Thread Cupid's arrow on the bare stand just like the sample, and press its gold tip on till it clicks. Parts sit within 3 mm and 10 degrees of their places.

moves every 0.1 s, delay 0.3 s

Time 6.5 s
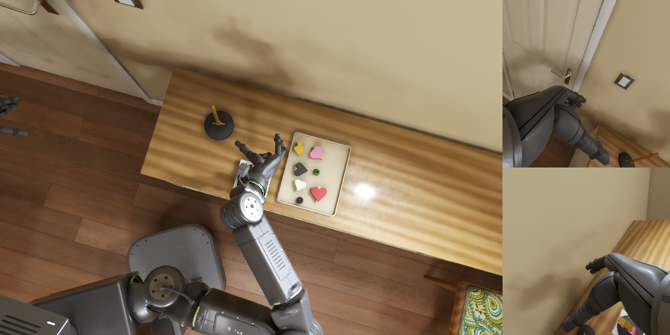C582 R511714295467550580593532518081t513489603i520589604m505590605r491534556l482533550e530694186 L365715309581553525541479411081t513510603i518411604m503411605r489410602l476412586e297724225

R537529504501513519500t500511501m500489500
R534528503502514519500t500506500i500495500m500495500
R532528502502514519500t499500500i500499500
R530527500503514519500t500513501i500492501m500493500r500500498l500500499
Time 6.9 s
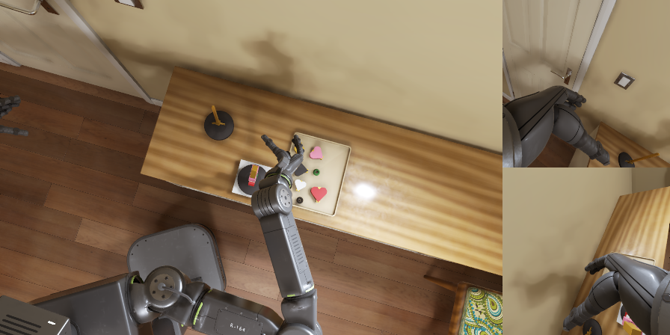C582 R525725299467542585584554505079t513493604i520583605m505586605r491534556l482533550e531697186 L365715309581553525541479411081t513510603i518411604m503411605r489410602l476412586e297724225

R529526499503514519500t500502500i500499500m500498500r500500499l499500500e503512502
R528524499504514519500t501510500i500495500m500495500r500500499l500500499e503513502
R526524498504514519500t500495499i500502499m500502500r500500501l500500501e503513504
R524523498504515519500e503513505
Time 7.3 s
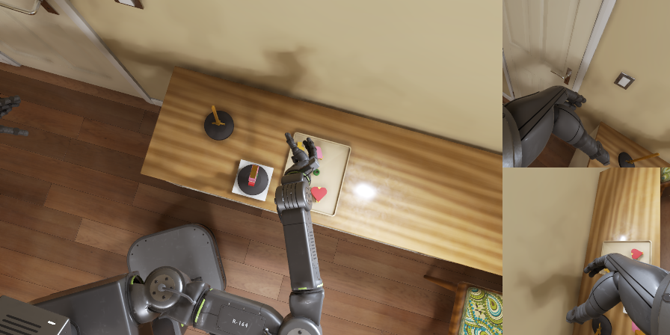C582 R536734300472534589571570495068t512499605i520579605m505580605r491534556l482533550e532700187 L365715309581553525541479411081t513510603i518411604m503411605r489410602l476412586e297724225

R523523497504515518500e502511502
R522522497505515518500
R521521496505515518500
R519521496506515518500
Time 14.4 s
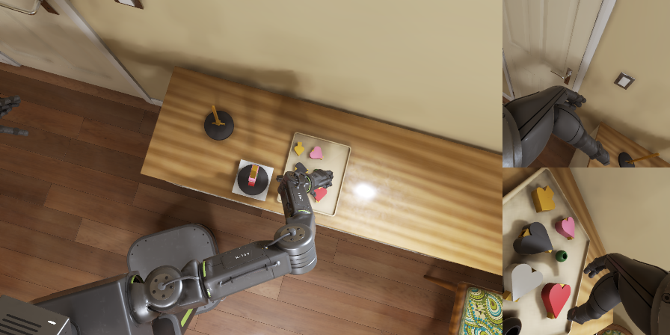C582 R567820276537584460569504572064t512501604i520578605m505578605r491534556l482533550e532720232 L365715309581553525541479411081t513510603i518411604m503411605r489410602l476412586e297724225

R500500498
hold
hold
hold
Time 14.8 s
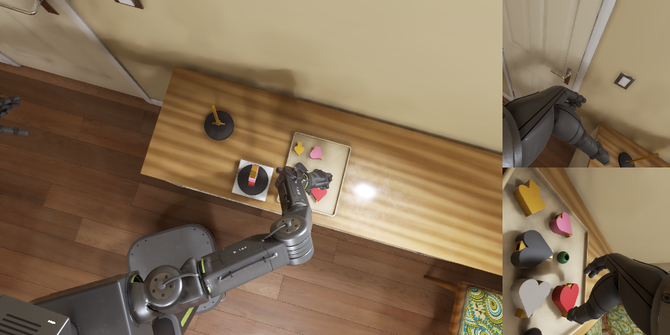C582 R566822276529587459582500558064t512501604i520578605m505578605r491534556l482533550e530722236 L365715309581553525541479411081t513510603i518411604m503411605r489410602l476412586e297724225

R503505495
R506511491500501499500
R508517488
R507519489t500503500i500497500m500497500
R505518490t500505501m500498500l501500499e495512506
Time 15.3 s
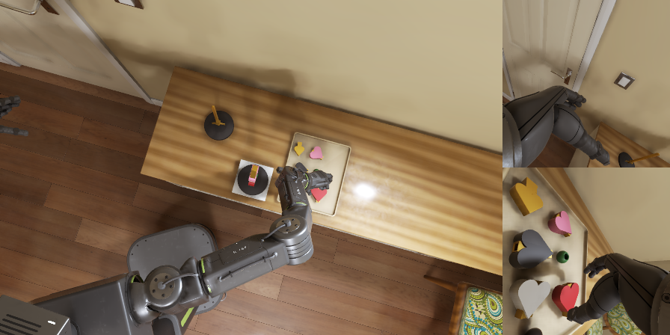C582 R566822276528587459582500557064t512501604i520578605m505578605r491534556l482533550e530722236 L365715309581553525541479411081t513510603i518411604m503411605r489410602l476412586e297724225

R503515493t500511501i500494501m500495500r500500498l501500498e495512507
R501510496t500504500i500495500m500496500r500501500l501500500e497510503
R500505498t500507499i500491500m500491500r500500501e497504504
Rt500498500i500499500m500498500r500500501l500500501e499503501
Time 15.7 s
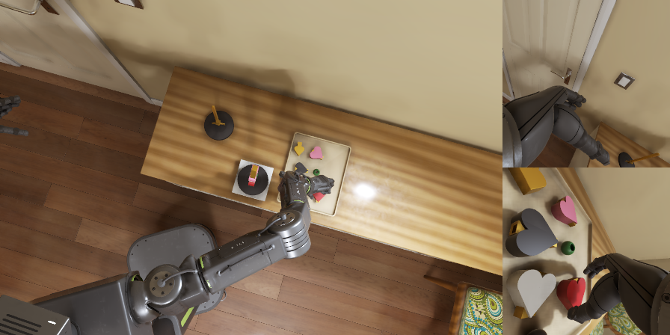C582 R569829272528586458583500556060t513503605i520575605m505576605r491534556l482533550e528725239 L365715309581553525541479411081t513510603i518411604m503411605r489410602l476412586e297724225

Rt501507499i500496500m500496499r500500499l500500499
Rt501517498i500493500m500494499r500500497l500500498
Rt502522496i499490499m500491498
Rt501519497r500500498l501500498
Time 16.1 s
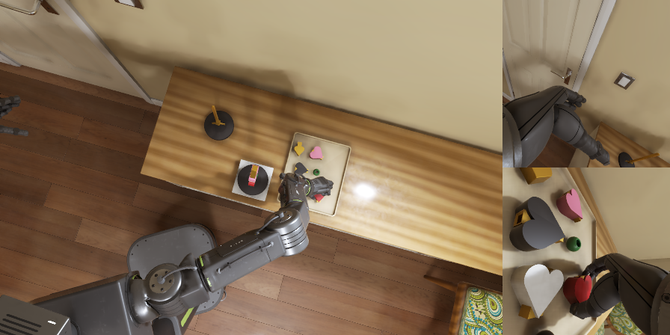C582 R569832271528586458583500556049t512508605i520570605m505570605r492534556l482533550e527728240 L365715309581553525541479411081t513510603i518411604m503411605r489410602l476412586e297724225

Rt501522496i499486498m500487497r500500498l501500498
Rr500500498
Rr500500498l500500498
R499494499501500500500
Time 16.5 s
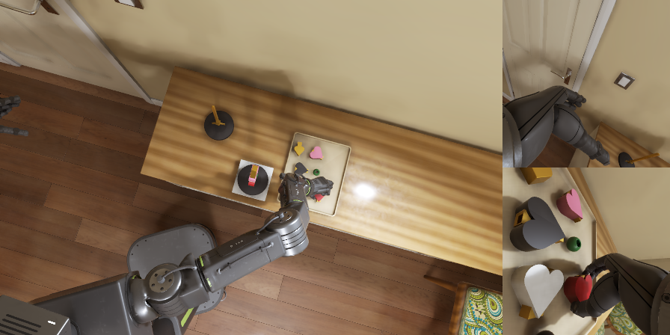C582 R569832271528586458583500556046t513511604i520569605m505569605r492534553l483533548e527728240 L365715309581553525541479411081t513510603i518411604m503411605r489410602l476412586e297724225

R499485499502500501500t502523496r500500498l500500498
R500472499505500501500
R499460500507500501500
R499449503510500502500r500501498l500501499
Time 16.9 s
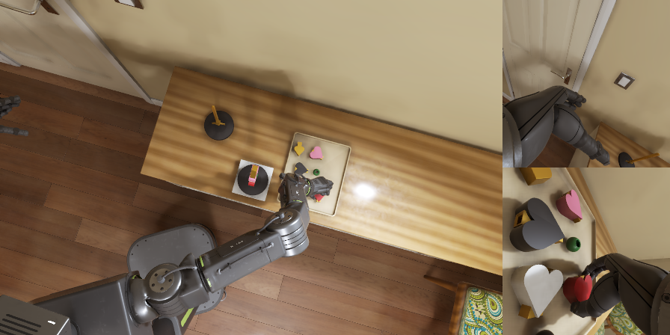C582 R569831272528587459583500556045t512511605i520568605m506568605r492533551l482533546e527728240 L365715309581553525541479411081t513510603i518411604m503411605r489410602l476412586e297724225

R498440508512500502500
R496436515514500503500e511474454
R494436522515501503500e507482458
R491439530516501503500
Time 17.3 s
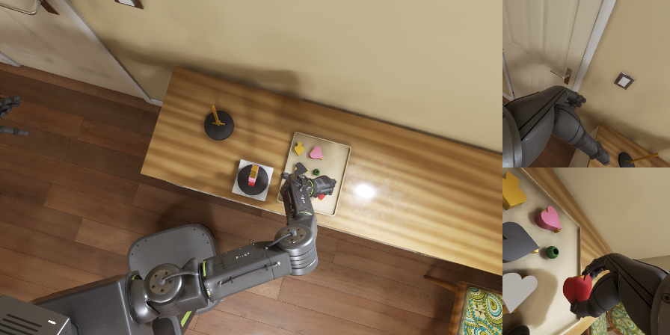C582 R569817273527590467583496556045t513511605i520568605m506568605r492534548l482534544e532719230 L365715309581553525541479411081t513510603i518411604m503411605r489410602l476412586e297724225

R489442536517500502500
R486446541517500502500
R484450544517500501500
R481454547517499501500
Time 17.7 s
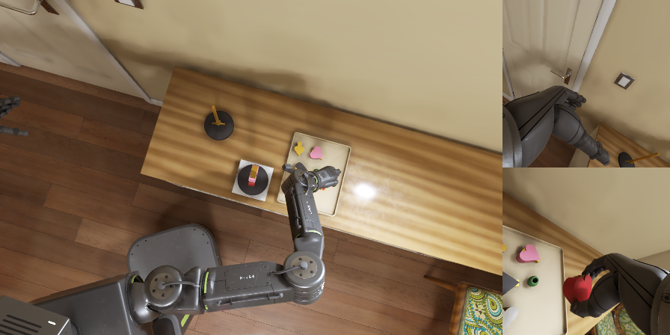C582 R566796282523596483583489554045t513511605i520568605m506568605r492534548l482534544e535712216 L365715309581553525541480411081t513510603i518411604m503411605r489410602l476412586e297724225

R478457549517499500500
R474460549517498499500
R471462549517498498500
R469464549517497497500
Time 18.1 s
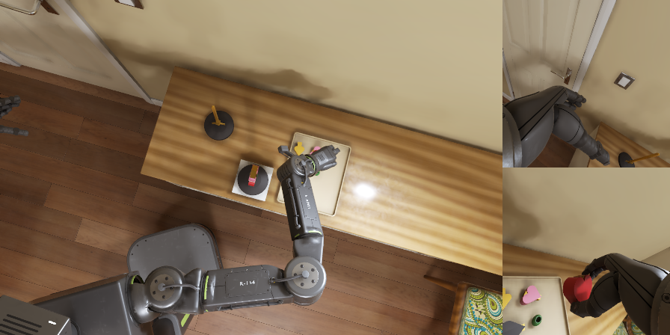C582 R561779298522598503583480551045t513511605i520568605m506568605r492534548l482534544e535711214 L365715309581553525541479411081t513510603i518411604m503411605r489410602l476412586e297724225

R466465548518497497500
R463467547518496496500
R459468544518495495500
R455469542518493493500
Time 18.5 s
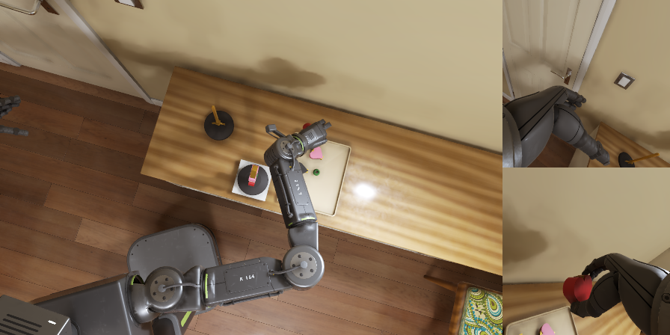C582 R551767316523595522582469548045t513511605i520568605m506568605r492534548l482534544e535712220 L365715309581553525541479411081t513510603i518411604m503411605r489410602l476412586e297724225

R452470538519492491500
R450471534519491490500
R448472529519491489500t503524495m500489498r500501499l500501499
R446473523519490488500
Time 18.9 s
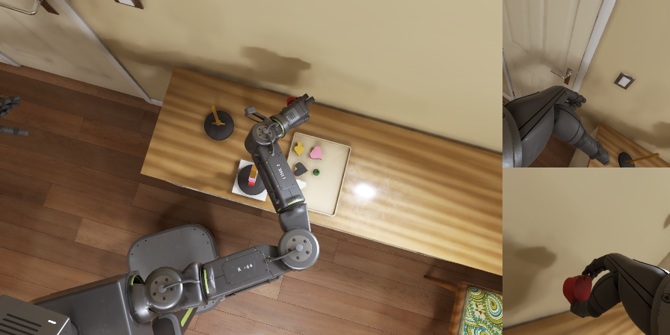C582 R537756332527586543576454545045t513511605i520568605m506568605r492534548l482534544e532715230 L365715309581553525541479411081t513510603i518411604m503411605r489410602l476412586e297724225

R446475517518489487500
R446476510517488487500e491503520
R447477505516487487500
R447477499516487487500
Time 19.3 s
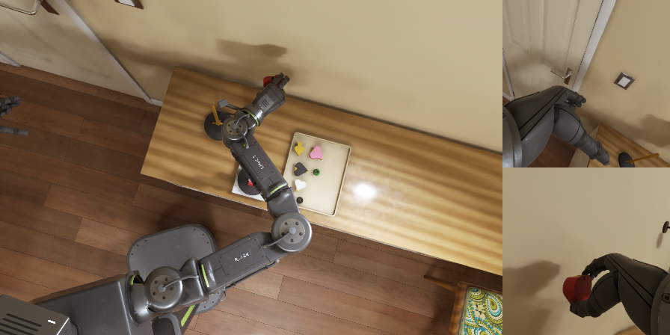C582 R522747342531573561566437541045t513511605i520568605m506568605r492535547l482535543e529717239 L365715309581553525541479411081t513510603i518411604m503411605r489410602l476412586e297724225

R447479494515486487500
R448479488514486487500e495511506
R450480483513486489500e497519501
R453481479512488490500e498523499
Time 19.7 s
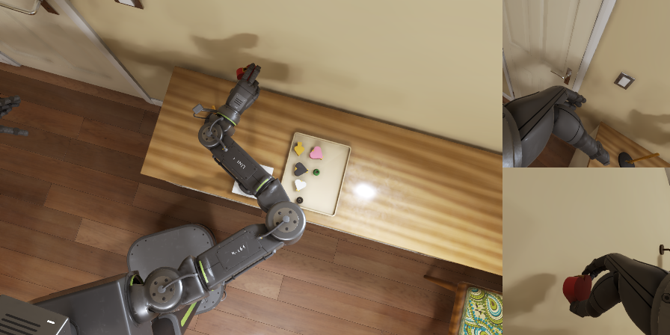C582 R501737345530552580547419535045t514511605i520568605m506568605r492535547l482535543e526718245 L365715309581553525541479411081t513510603i518411604m503411605r489410602l476412586e297723225

R460484477510490494500e497531496
R466487477508493498500e496535495
R472489476507495500500e495538493
R475492477506498503500e488548494
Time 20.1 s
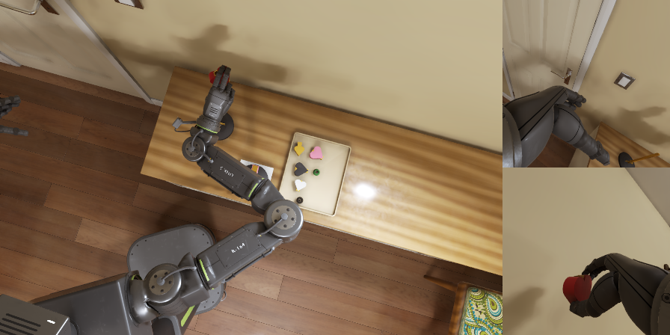C582 R483730340522535591531409528045t514511605i520568605m506568605r492535547l482535543e525723246 L365715309581553525541479411081t513510603i518411604m503411605r489410602l476412586e297724225

R482498479506502510500e476569492
R491507484504508516500e461584491
R501516491503512519500e450585489
R506524497502515519500e443575490
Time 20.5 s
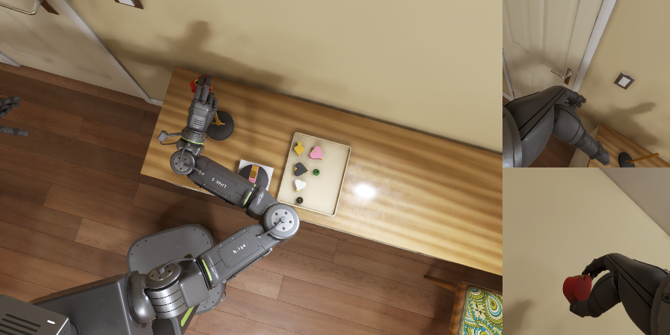C582 R473727333517528594530407522045t514511605i520568605m506568605r492535547l482535543e523735244 L365715309581553525541479411081t513510603i518411604m503411605r489410602l476412586e297724225

R508531502501516519500e440563491
R507538504501516518500t501523495r499501500e437554491
R506545505501516518500e432548489
R504550505501516517500e430541486
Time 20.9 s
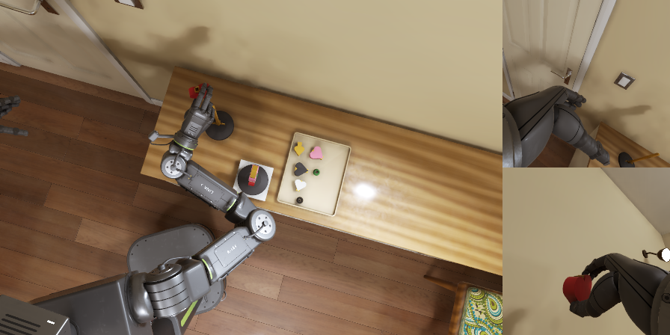C582 R473732330523529593552416514045t514511605i520568605m506568605r492535547l482535543e509763241 L365715309581553525541479411081t513510603i518411604m503411605r489410602l476412586e297724225

R502551503501515514500e433532485
R500547502500512511500e441523486
R499539500500509508500e452516488
R500528499500506506500e465510492
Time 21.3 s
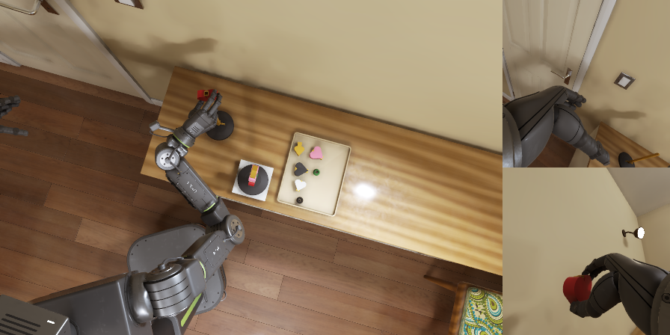C582 R476748332534535588570429501045t513511604i520568605m506568605r491536547l482535543e486780236 L365715309581553525541479411081t513510603i518411604m503411605r489410602l476412586e297724225

R500515499e480505496
hold
hold
hold
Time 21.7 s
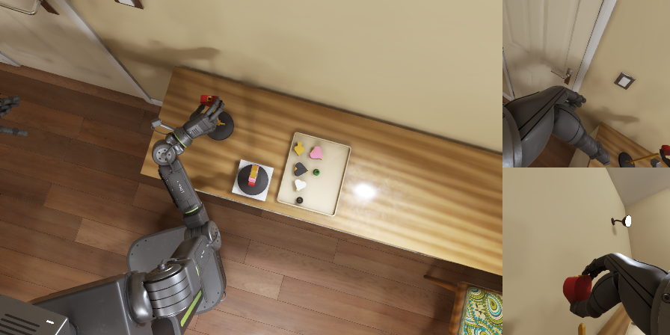C582 R476761332539538584576436494045t513511604i520568605m506568605r491536547l482535543e469787232 L365715309581553525541479411081t513510603i518411604m503411605r489410602l476412586e297724225

hold
hold
R501499499
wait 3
R501502498501500500500
R501504497502500501500
R501507498
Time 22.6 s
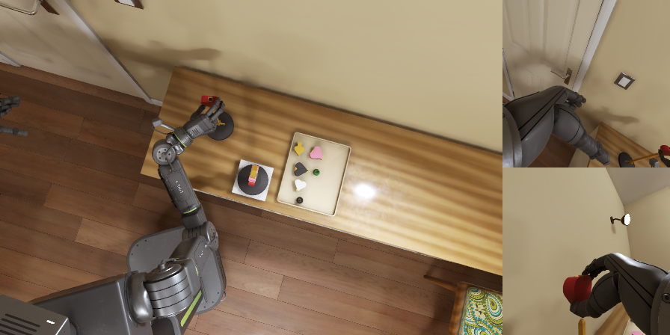C582 R476762332539539584577436493045t513511604i520568605m506568605r491536547l482535543e467787231 L365715309581553525541479411081t513510603i518411604m503411605r489410602l476412586e297724225

R501508498
R501511499
R501515499
R500523499
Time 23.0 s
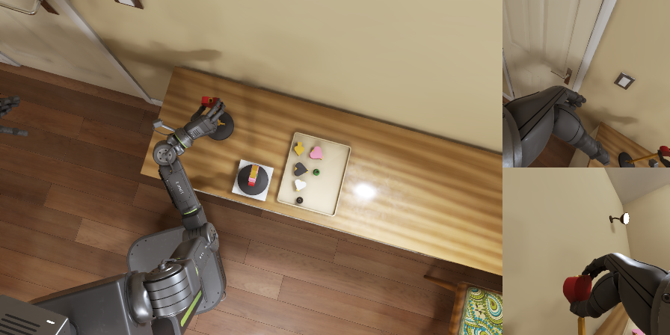C582 R476763332539537584577437492045t513511604i520568605m506568605r491536547l482535543e467787230 L365715309581553525541479411081t513510603i518411604m503411605r489410602l476412586e297724225

R500532499
R500542499
R500550499
R500555499
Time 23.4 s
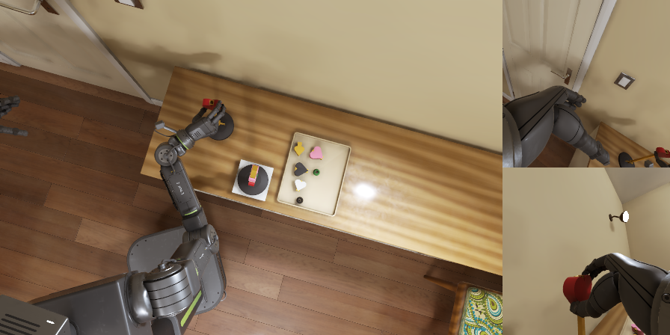C582 R476770332539537584577437492045t513511604i520568605m506568605r491536547l482535543e468788229 L365715309581553525541479411081t513510603i518411604m503411605r489410602l476412586e297724225

R500558499
R501558499
R501556498
R500550499
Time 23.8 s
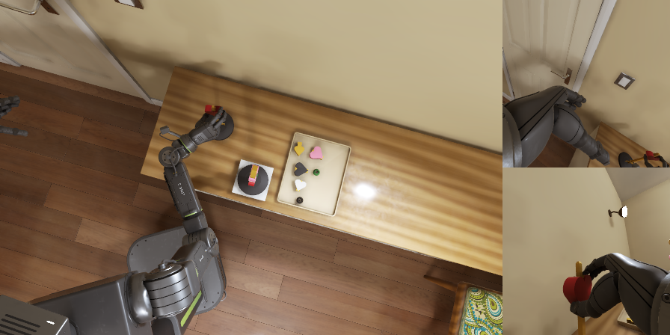C582 R476787332539537584577437492045t513511604i520568605m506568605r491536547l482535543e467789226 L365715309581553525541479411081t513510603i518411604m503411605r489410602l476412586e297724225

R500543499
R500532499
R500523498t501518497i498490499m500491498
R501514498t500506500i499497500m500497500
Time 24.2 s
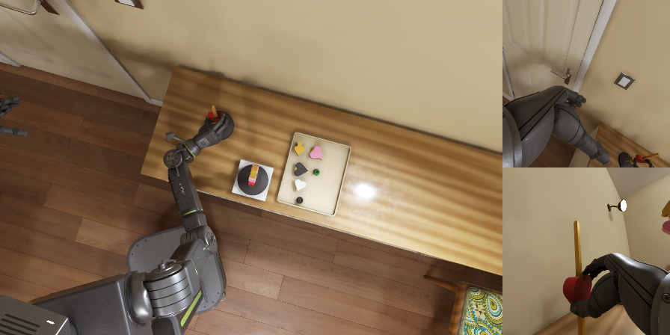C582 R476806332539537584577437492045t513511604i520568605m506568605r491536547l482535543e466788228 L365715309581553525541479411081t513510603i518411604m503411605r489410602l476412586e297724225

Rt500499500i500501500m500501500
Rt500499500i501501500
R500500499t500499500i500502500m500502500
Rt500498500i500502500m500502500
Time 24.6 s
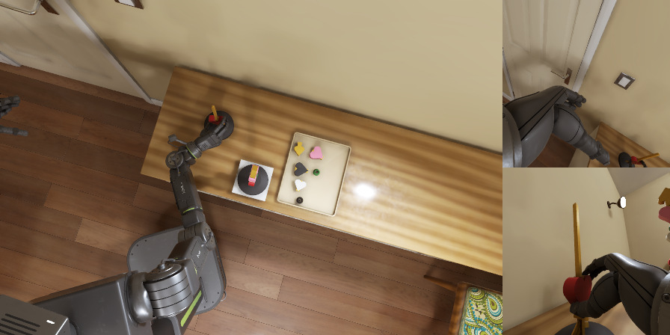C582 R476814332539537584577437492047t513509604i520569605m506569605r491536547l482535543e464788230 L365715309581553525541479411081t513510603i518411604m503411605r489410602l476412586e297724225

Rt500494500i500505500m500505500r500499501l500500501
Rt500492500i500508500m500507500r500499504
Rt500494500i500505500r500499503l500498504
Rt500498500r500499506l500499503
R499498495r500499504l501499504
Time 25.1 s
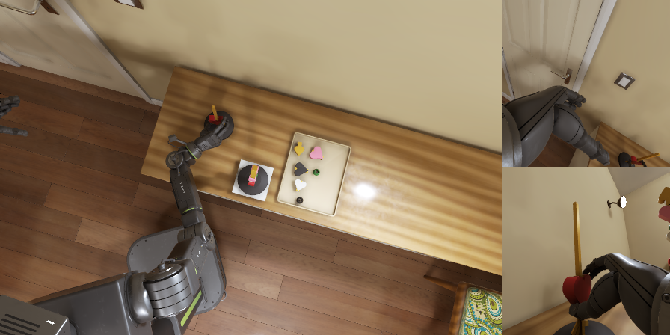C582 R476815332539537584577437492054t513506605i520573605m506572605r491536547l482535543e464788230 L365715309581553525541479411081t513510603i518411604m503411605r489410602l476412586e297724225

R495497486500499501500r500500504l501499503
R490495475499498502500r500500502
R485494463498497504500
R483492453498496506500l500500501
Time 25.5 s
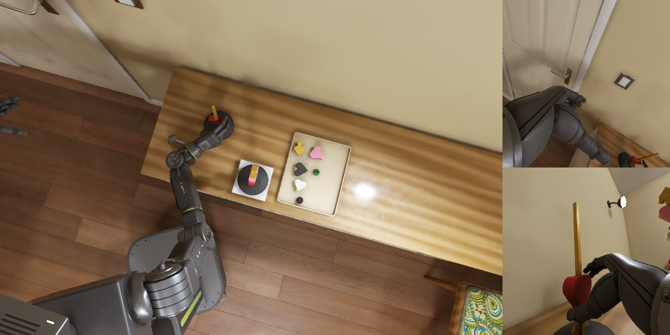C582 R476814332539538584577437492064t513501605i520578605m506578605r491534553l482533547e464788230 L365715309581553525541479411081t513510603i518411604m503411605r489410602l476412586e297724225

R482492443497495509500
R486494436496494511500e515500436
R494498432494493514500
R505503432493495516500t500505500i499494500m500494500
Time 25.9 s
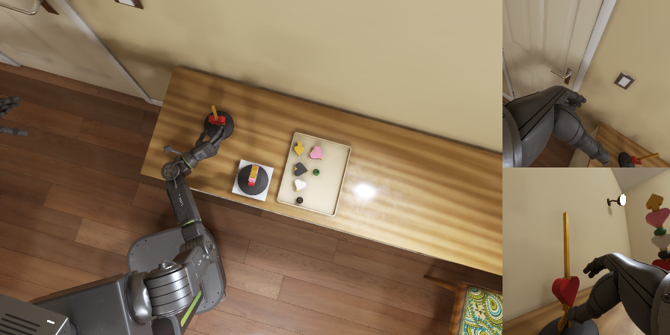C582 R472813321535541584580440496064t513501605i520578605m506578605r491534555l482532549e466790218 L365715309581553525541479411081t513510603i518411604m503411605r489410602l476412586e297724225

R517507433493497517500t500511500i499489500m500489500
R527508436493502516500t500512500i500488500m500488500
R534509439494507514500t500503500i500499500m500499500
R540507444494512512500t500510499i500495500m499495499r500500498l500500499e514476455
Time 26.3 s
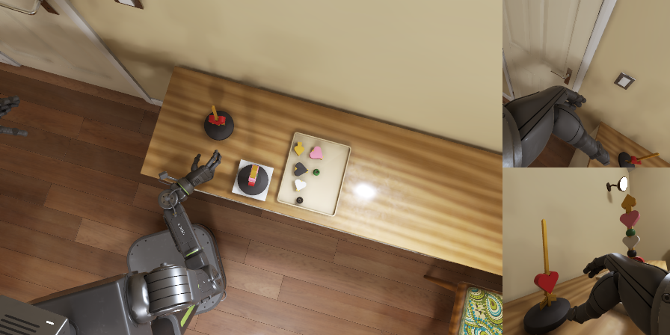C582 R468812301523550584587451505064t513501605i520577605m506577605r491534555l482533550e472789194 L365715309581553525541479411081t513510603i518411604m503411605r489410602l476412586e297724225

R545506447495516510500t500503500i500498500m500497500r501500500l500500501e511477462
R550505452495518508500t500505499i500496499m500496499r501500500l501500500
R555504457496518507500t500498500i500499500m500499500r500500501l501500501
R560503464495517506500
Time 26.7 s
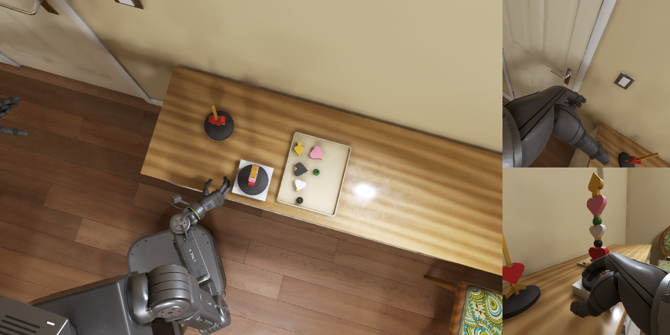C582 R479815277515561578596471504042t513513605i520567605m505567605r491534555l482533549e478781175 L365715309581553525541479411081t513510603i518411604m503411605r489410602l476412586e297724225

R564502470495516505500e515485488
R566502477494515504500m500501500e520488495
R569503484494513503500e524490502
R570504491493511503500e519496507
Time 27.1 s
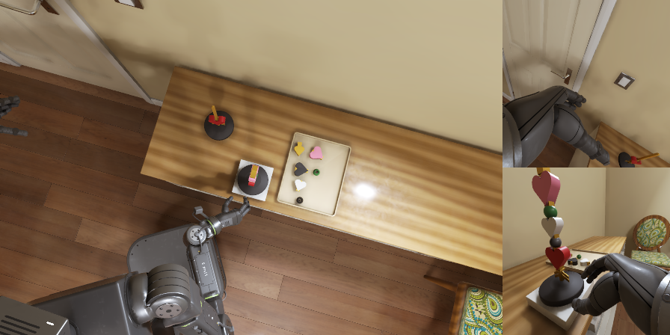C582 R497817262524567570597480486036t513515604i520564605m505564605r492534555l483532550e482774164 L365715309581553525541479411081t513510603i518411604m503411605r489410602l476412586e297724225

R570505497492509503500e516501512
R566506501492508503500e512506518
R560506505492507503500e510510522
R549507507492505503500
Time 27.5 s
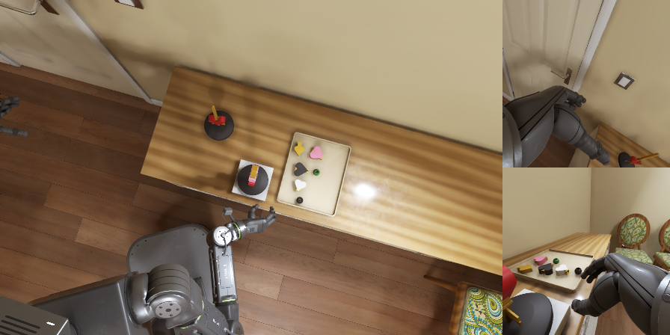C582 R520818256531573561595482473038t513514604i520564605m505565605r492534555l483533550e489770164 L365715309581553525541479411081t513510603i518411604m503411605r489410602l476412586e297724225

R536508508491504503500
R523507507492503502500
R512504504
hold
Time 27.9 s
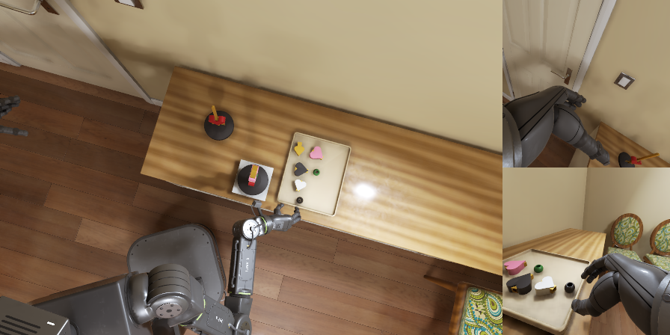C582 R541821257532580551593483468038t513514604i520564605m505565605r492534555l483533550e493772170 L365715309581553525541479411081t513510603i518411604m503411605r489410602l476412586e297724225

hold
hold
hold
hold
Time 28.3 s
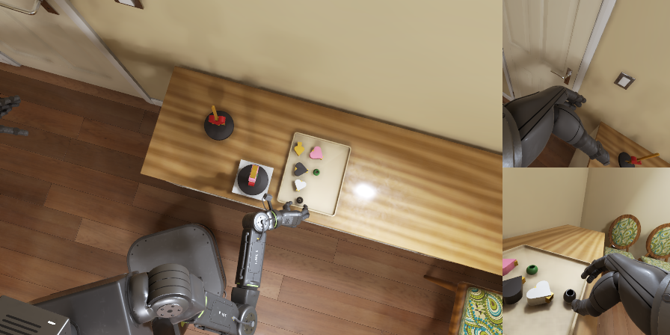C582 R547823259532583545593482467038t513514604i520564605m505565605r492534555l483533550e497773175 L365715309581553525541479411081t513510603i518411604m503411605r489410602l476412586e297724225

hold
R500500499
R499501499
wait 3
R503505503
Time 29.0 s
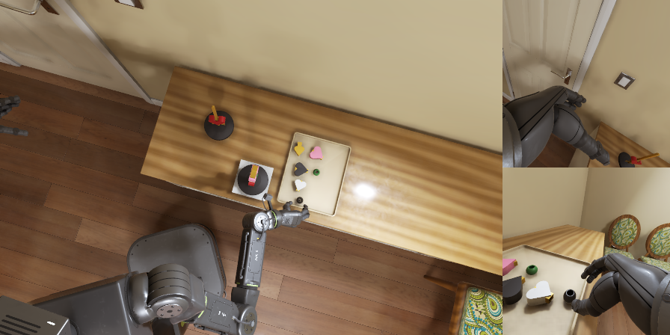C582 R547823259532583545593482466038t513514604i520564605m505565605r492534555l483533550e496773175 L365715309581553525541479411081t513510603i518411604m503411605r489410602l476412586e297724225

R507511508
R509516511
R509518511t500503500i500497500m500498500
R507517508i500498500m500499500
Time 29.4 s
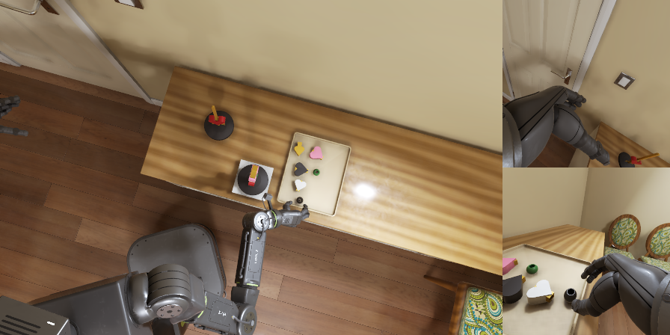C582 R547824260532583545592482466038t513514604i520564605m505565605r492534555l482533550e496774175 L365715309581553525541479411081t513510603i518411604m503411605r489410602l476412586e297724225

R504515505t500508499i500496499m500497499r500500499l500500499
R502510502t500504500i500495500m500496500r499500500l500501500
Rt500507500i500491500m500491500r500500501e502500504
Rt500509501i500490501m500490501r500500501
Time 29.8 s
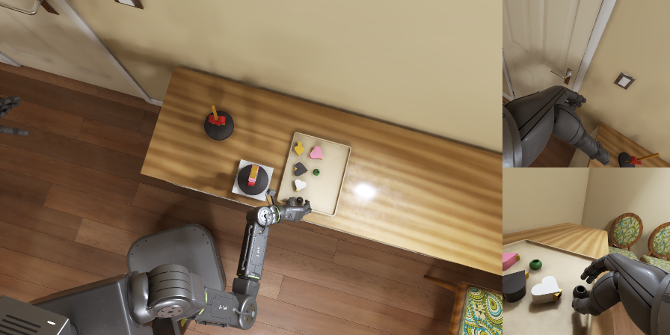C582 R550830263532583545593482466034t513517604i520562605m505564605r492534555l482533550e497776181 L365715309581553525541479411081t513510603i518411604m503411605r489410602l476412586e297724225

R500501499i500495500m500490500
Rt499501499i500498499m500500499l500499500
Rt500508496i499495497m500497497r500500498l500500498
Rt500515494i498492497m500494496
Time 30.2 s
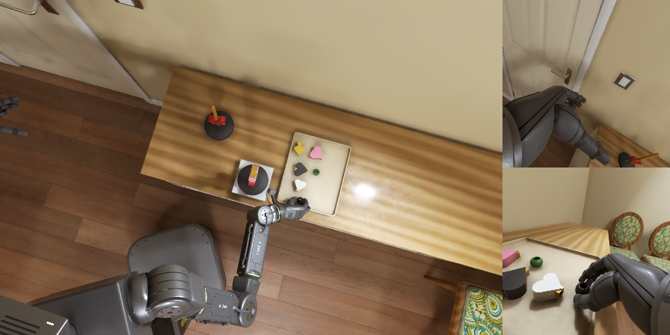C582 R551832264532583545592482466020t514523605i520554606m505556606r492534556l482533550e497777183 L365715309581553525541479411081t513510603i518411604m503411605r489410602l476412586e297724225

Rt500517494i498491497m500493497r500500497l501500498
Rl501500498
Rm499493498r500500498
R498496498502500501500r500500498l500500498
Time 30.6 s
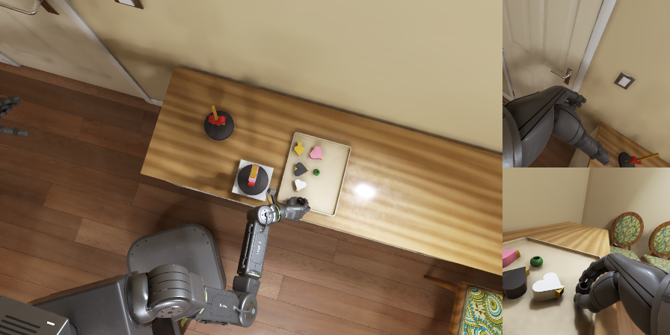C582 R551832264532583545593483466018t514524604i520554605m505555604r492534554l482533549e497777183 L365715309581553525541479411081t513510603i518411604m503411605r489410602l476412586e297724225

R495489496506498501500r500500498l500500498
R486481492510496501500t500513497i499492498m500494498r500500498
R475475487512495501500t501510497i499493498m501495498r500500498l500500498
R462472484512494500500t501511497m501494498r500500498e483488461
R451471484512493499500t501513496i499492498r500501498l500501498e487482460
